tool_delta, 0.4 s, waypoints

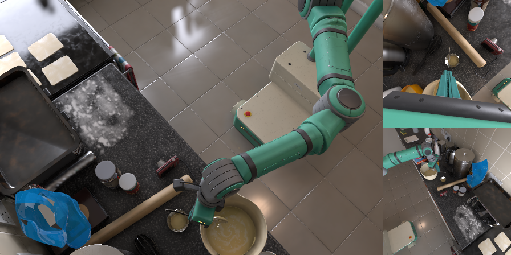R 5 938 132, -23 96 -16, 24 22 94, 1. Camera 1108, 0 91 41, 100 0 0

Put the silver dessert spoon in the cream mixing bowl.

R426503501489553487499
